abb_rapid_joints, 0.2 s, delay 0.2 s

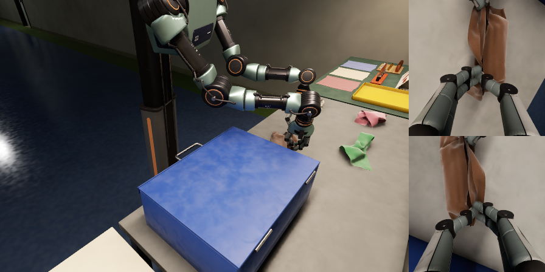R joints 28 -10 64 11 -93 2, 558 -71 899, -3 34 -94, 100 7 -1, 0, tips 0 -6 146, 12 1 147, -12 5 147. L joints 27 -11 67 11 -94 12, 546 67 900, -5 -34 -94, -99 -9 8, 0, tips 0 5 146, 12 0 146, -12 -2 147. Torso joints 849. Base. Camera 489 -963 1458, -29 79 -54, 94 35 0
T_ROB_R: MoveAbsJ [28.4,-10.2,64.1,11.3,-92.8,1.6], vmax, fine, tool0;
T_ROB_R: g_MoveTo 0.0;
T_ROB_R: Set_thumb [0.0,-6.1,146.0];
T_ROB_R: Set_index [11.5,1.3,147.0];
T_ROB_R: Set_middle [-11.5,4.8,147.0];
T_ROB_L: MoveAbsJ [26.7,-10.9,66.6,10.6,-94.4,11.7], vmax, fine, tool0;
T_ROB_L: g_MoveTo 0.0;
T_ROB_L: Set_thumb [0.0,5.1,145.7];
T_ROB_L: Set_index [11.5,0.2,146.1];
T_ROB_L: Set_middle [-11.5,-2.5,147.4];
Set_torso [848.7];
Set_base [0.0,0.0,0.0];

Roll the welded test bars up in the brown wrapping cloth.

T_ROB_R: MoveAbsJ [27.0,-10.5,66.7,10.8,-93.8,1.6], vmax, fine, tool0;
T_ROB_R: Set_thumb [0.0,25.7,125.1];
T_ROB_R: Set_index [11.5,-23.5,132.1];
T_ROB_R: Set_middle [-11.5,-20.1,133.1];
T_ROB_L: MoveAbsJ [25.4,-11.2,69.2,10.2,-95.4,11.6], vmax, fine, tool0;
T_ROB_L: g_MoveTo 0.3;
T_ROB_L: Set_thumb [0.0,-26.0,124.8];
T_ROB_L: Set_index [11.5,24.0,131.6];
T_ROB_L: Set_middle [-11.5,23.4,131.1];
Set_base [-29.9,1.1,0.0];
